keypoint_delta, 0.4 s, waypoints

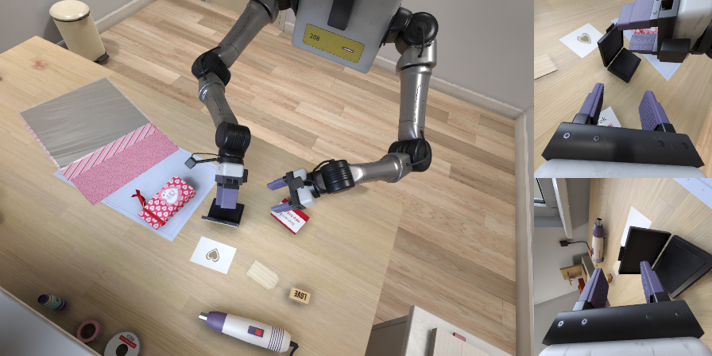R -39 678 363, -5 56 -83, -28 79 55, 52. L 94 678 386, -84 54 -8, -19 -15 97, 56. Base. Camera 778, 9 83 55, 99 -10 0

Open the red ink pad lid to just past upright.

R519503525606484518505481472 L539519539487469410523507482
